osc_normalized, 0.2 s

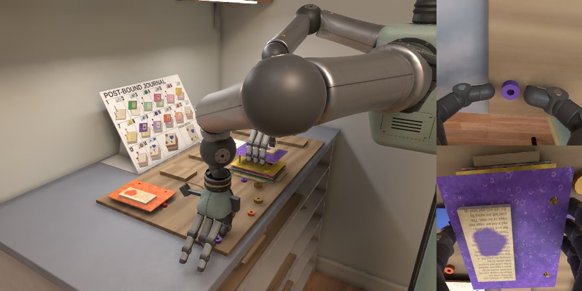R 433 -6 946, -1 -1 -100, 1 100 -1, 111, tips 0 -66 145, 23 64 147, 0 63 147, -23 63 147. L 377 390 873, 0 0 -100, -1 -100 0, 27, tips 0 23 129, 23 -102 129, 0 -22 131, -23 -103 129. Base. Camera 49 948 1373, 47 -80 -37, -86 -51 1

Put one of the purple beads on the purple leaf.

[0.005, 0.000, -0.061, 0.000, 0.000, 0.000, -0.52, 0.000, 0.000, 0.000, 0.000, 0.000, 0.000, 0.000, 0.000, 0.000, 0.000, 0.000, 0.000, 0.000, 0.000, 0.000, 0.000, 0.000, 0.000, 0.56, 0.000, 0.000, 0.000, 0.000, 0.000, 0.000, 0.000, 0.000, 0.000, 0.000, 0.000, 0.000, 0.000, 0.000, 0.000]
